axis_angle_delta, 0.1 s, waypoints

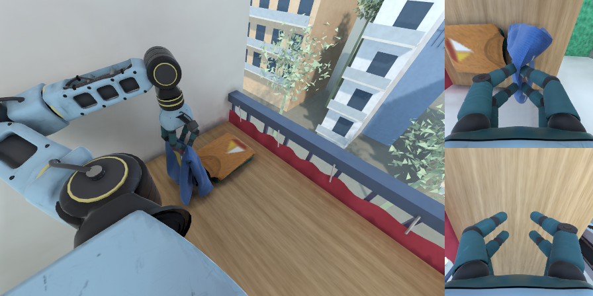R 355 -258 147, 0 0 -100, -100 -9 0, 35, tips 18 -26 131, 19 26 131, -19 26 131, -19 -26 131. L 256 427 210, 3 0 -100, -100 -4 -3, 0, tips 17 6 131, 19 -10 131, -19 -8 130, -19 9 132. Base. Head 50 46. Camera 103 62 580, 45 53 -72, 77 -64 0

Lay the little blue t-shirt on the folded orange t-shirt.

right position: 0.0 -0.1 0.0; rotation: 0.12 0.43 0.90 0.4; gripper: 3.6; thumb: 0.0 -0.1 0.0; index: 0.0 0.0 0.0; middle: 0.0 0.2 0.0; ring: 0.0 0.0 0.0
left position: 1.8 0.0 -0.7; rotation: 0.21 0.98 0.06 0.8; thumb: 0.1 -2.7 -1.7; index: 0.0 3.7 -2.6; middle: 0.0 3.4 -2.5; ring: 0.0 -3.8 -2.9
base: 0.0 0.0 0.0
head: -0.5 0.1
